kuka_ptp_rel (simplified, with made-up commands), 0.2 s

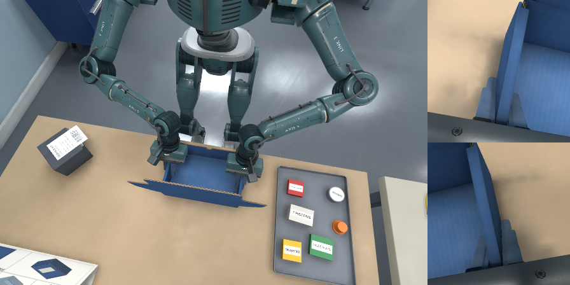R joints 48 23 -74 95 27 -80 68, 500 -67 22, 44 0 -90, 1 -100 1, 9. L joints 59 43 -89 102 38 -66 71, 500 178 22, 44 1 -90, 1 -100 0, 9. Torso joints 417. Base. Camera 688 119 757, -41 -7 -91, -18 98 1

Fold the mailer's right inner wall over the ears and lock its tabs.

R: PTP_REL {A1 0.00, A2 -0.17, A3 -0.02, A4 -0.05, A5 -0.07, A6 -0.11, A7 0.06}
R: GRIP(7.8)
L: PTP_REL {A1 -0.03, A2 0.18, A3 0.03, A4 0.03, A5 0.03, A6 0.12, A7 -0.10}
L: GRIP(0.0)
